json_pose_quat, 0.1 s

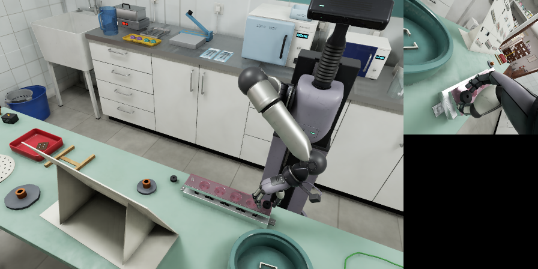R 468 -50 78, 0 0 -100, 38 -93 0, 33, tips 13 17 104, 20 62 106, 5 61 105, -8 34 55. Base. Camera 1069 -37 765, -73 -31 -61, -42 91 5
{"arm": {"position": [0.468, -0.050, 0.078], "rotation": [0.000, 0.981, 0.193, 0.001], "gripper": 0.033, "thumb": [0.013, 0.017, 0.104], "index": [0.020, 0.062, 0.106], "middle": [0.005, 0.061, 0.105], "ring": [-0.008, 0.034, 0.055]}, "base": [0.000, 0.000, 0.000]}

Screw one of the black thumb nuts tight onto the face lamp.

{"arm": {"position": [0.468, -0.050, 0.079], "rotation": [-0.001, 0.865, 0.502, 0.001], "thumb": [0.013, 0.018, 0.104], "middle": [0.005, 0.062, 0.105]}}
